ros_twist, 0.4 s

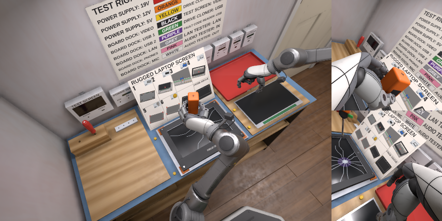R 697 -259 957, -8 7 -99, 85 52 -3, 46, tips 12 8 133, 17 93 134, 6 47 80, -11 43 71. L 694 62 1075, 83 -45 -33, -47 -88 1, 35, tips 14 -24 134, 25 -75 135, 7 -76 136, -12 -77 131. Base. Camera 335 300 1726, 51 -17 -85, -46 -88 -10

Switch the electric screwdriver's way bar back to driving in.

right_twist: {linear: {x: -0.009, y: 0.123, z: 0.035}, angular: {x: 0.50, y: 0.18, z: -0.41}}
right_gripper: {position: 0.046}
right_thumb: {thumb_x: 0.000, thumb_y: 0.000, thumb_z: 0.000}
right_index: {index_x: 0.000, index_y: 0.000, index_z: 0.000}
right_middle: {middle_x: 0.000, middle_y: 0.000, middle_z: 0.000}
right_ring: {ring_x: 0.000, ring_y: 0.000, ring_z: 0.000}
left_twist: {linear: {x: -0.025, y: 0.057, z: 0.011}, angular: {x: 0.00, y: 0.01, z: 0.10}}
left_gripper: {position: 0.021}
left_thumb: {thumb_x: 0.000, thumb_y: 0.000, thumb_z: 0.000}
left_index: {index_x: 0.000, index_y: 0.000, index_z: 0.000}
left_middle: {middle_x: 0.000, middle_y: 0.000, middle_z: 0.000}
left_ring: {ring_x: 0.000, ring_y: 0.000, ring_z: 0.000}
cmd_vel: {linear: {x: 0.000, y: 0.000}, angular: {z: 0.000}}
